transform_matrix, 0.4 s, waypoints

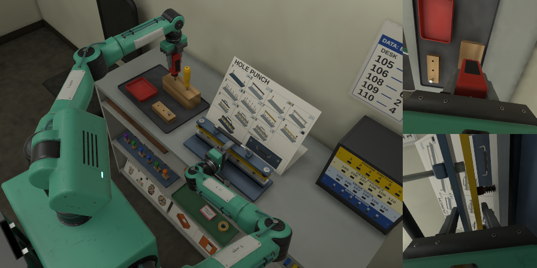R 662 111 92, 99 13 -1, -1 1 -100, 48. L 721 565 176, 1 -1 -100, 100 4 1, 42. Base. Camera 29 -410 1151, 42 47 -78, 77 -63 3
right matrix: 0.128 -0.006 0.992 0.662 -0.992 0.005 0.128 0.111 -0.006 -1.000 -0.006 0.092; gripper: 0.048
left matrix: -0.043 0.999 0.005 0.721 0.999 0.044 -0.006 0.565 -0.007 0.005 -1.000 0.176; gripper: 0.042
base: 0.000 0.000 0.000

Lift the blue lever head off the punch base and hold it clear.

right matrix: 0.128 -0.005 0.992 0.662 -0.992 0.008 0.128 0.111 -0.008 -1.000 -0.004 0.092; gripper: 0.000
left matrix: -0.043 0.999 0.003 0.720 0.999 0.043 0.005 0.565 0.005 0.003 -1.000 0.176; gripper: 0.067
